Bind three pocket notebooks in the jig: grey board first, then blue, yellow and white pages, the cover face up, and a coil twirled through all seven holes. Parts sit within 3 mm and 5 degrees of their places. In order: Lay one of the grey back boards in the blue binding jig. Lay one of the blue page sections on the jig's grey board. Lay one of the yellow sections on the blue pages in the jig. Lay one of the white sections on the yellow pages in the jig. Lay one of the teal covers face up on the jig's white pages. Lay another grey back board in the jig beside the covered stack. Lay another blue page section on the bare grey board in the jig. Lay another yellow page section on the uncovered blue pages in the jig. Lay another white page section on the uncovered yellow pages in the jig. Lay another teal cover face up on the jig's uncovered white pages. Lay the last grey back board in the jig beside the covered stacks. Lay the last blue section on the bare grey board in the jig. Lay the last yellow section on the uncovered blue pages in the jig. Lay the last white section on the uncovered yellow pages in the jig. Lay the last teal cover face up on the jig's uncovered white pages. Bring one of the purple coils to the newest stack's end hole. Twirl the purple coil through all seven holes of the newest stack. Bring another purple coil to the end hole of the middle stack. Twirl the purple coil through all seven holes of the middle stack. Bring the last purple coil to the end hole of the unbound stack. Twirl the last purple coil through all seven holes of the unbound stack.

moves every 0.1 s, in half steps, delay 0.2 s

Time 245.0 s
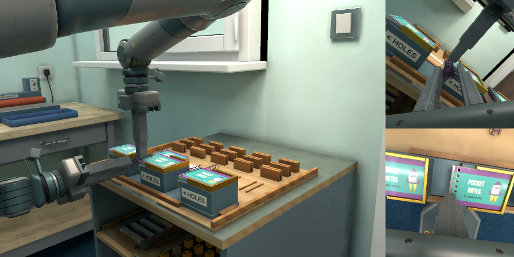C513 R465570465500600500569500427000e512473400 L456572456573500569534413464029e334590449

L498498498437500442500
hold
L500498498
hold
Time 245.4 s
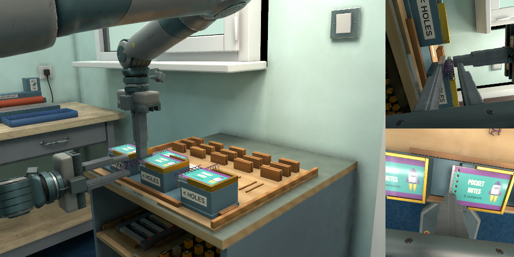C513 R465570465501600500569500427000e512473400 L456572456573500569496400504029e332591444

hold
L500500498500500500489
hold
hold
L500498498
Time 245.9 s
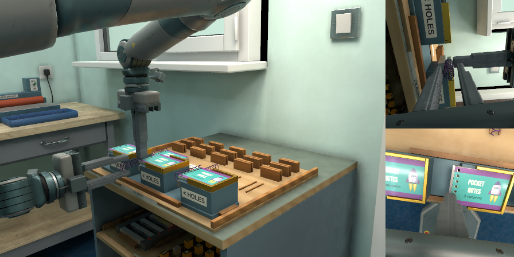C513 R465570465500600500569500427000e512473400 L456572456573500569495400505019e332591443

L500498498505500503500
R500494498 L500498498518500516500
R500490498 L500498498537500533500e511496519
R500488498 L500498498563500558500
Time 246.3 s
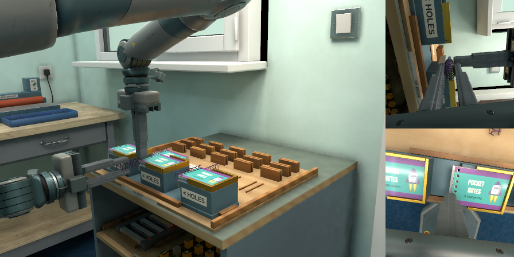C513 R465570465501600500569500427000e512473400 L456572456573500569496400504020e332591444

L500500500584500579500e522490541
L502500500599500591500
L502500500605500599500e527486549
L502500500609500600500
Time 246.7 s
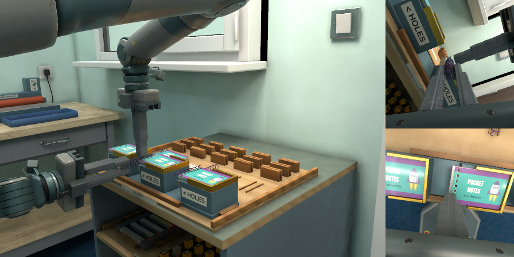C513 R465569465501600500569500427000e512472400 L456572456573500569527408471020e334590449

L500500500609500600500e529486548
L500500500609500600500
L500498500609500600500e531484546
L500498500609500602500
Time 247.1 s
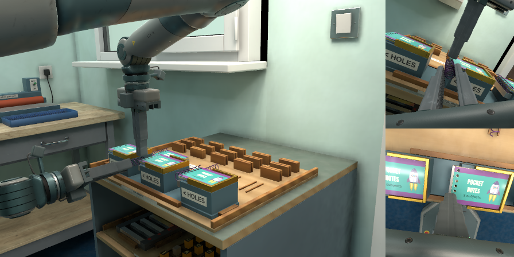C513 R465569465501600500569500427000e512473400 L457572457573500569564466432020e338588456

L500498500609500602500e532482544
L500498500609500602500
L502498500609500600500e534482544
L502498500609500600500
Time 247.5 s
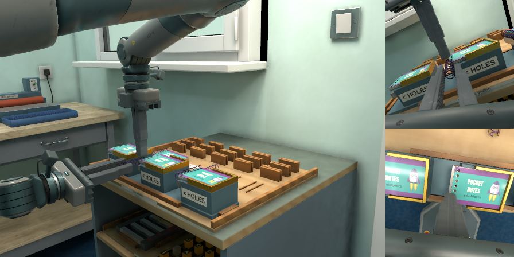C513 R465568465501600500569500427000e512472400 L457572457573500568561545435020e342585463

L502498500609500600500e538478541
L502498500609500600500
L500498500609500600500e540476541
L500498500609500600500
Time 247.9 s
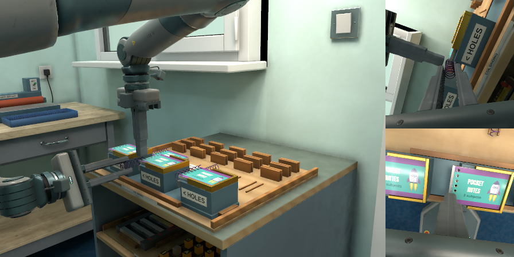C513 R465568465501600500569500427000e512472400 L457572457573500568519596480020e347582469

L500496500609500600500e542476539
L502496500609500602500
L502498500609500602500e545474536
L502498498609500600500
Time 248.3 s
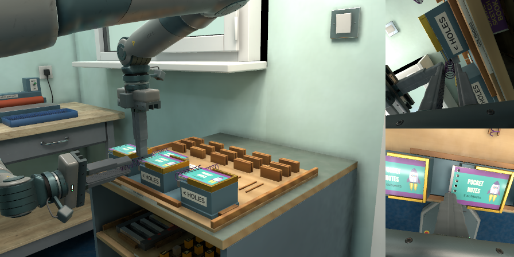C513 R465569465501600500569500427000e512472400 L457572458573500568465586537020e353578475

L502498498609500600500e549470536
L502498498609500600500
L502498500609500600500e553466533
L502498500609500600500
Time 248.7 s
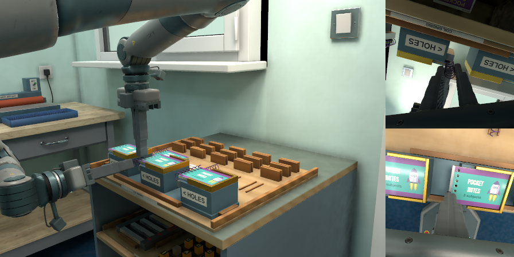C513 R465568465501600500569500427000e512472400 L457572458573500569433522571020e360574480

L502498500609500600500e555464531
R500500498 L502498498607500602500
R500502498 L502498498605500599500
R500506498 L502498500586500581500
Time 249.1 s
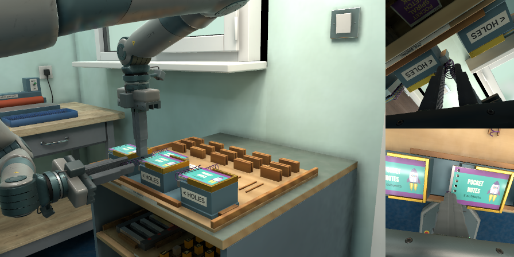C513 R465568465501600500569500427000e512472400 L458572458573500569443444560020e368569485

R497508496 L500498500565500560500e513490506
R497506496 L500498500537500535500
hold
L500498498
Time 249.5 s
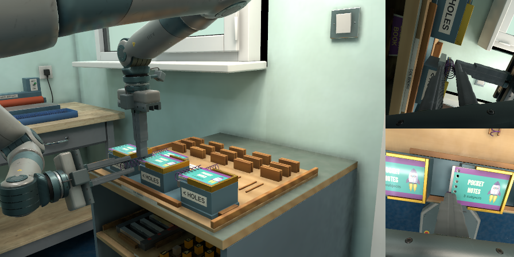C513 R465570465501600500569500427000e512473400 L458572458573500569477406524020e372566487

R500500498
hold
hold
L500498498500500500509
hold
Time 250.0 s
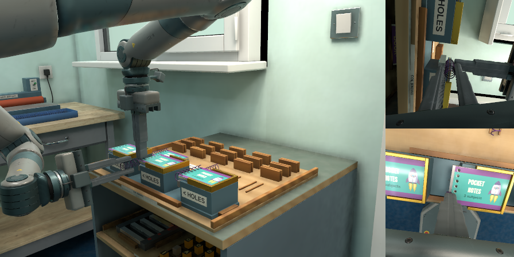C513 R465570465501600500569500427000e512473400 L458572458573500569482404520020e372567487

hold
hold
L500498498481500482500
L500498498449498451500
L500500498416498421500e454530476
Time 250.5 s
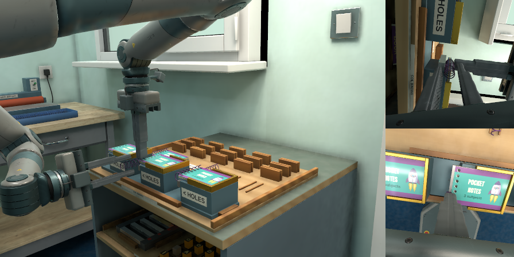C513 R465570465501600500569500427000e512473400 L458572458573500569481404520029e372567487

L498500498396498403500
L498498498389500396500e446532471
L498498498386500393500
L499498496386500393500e453530468
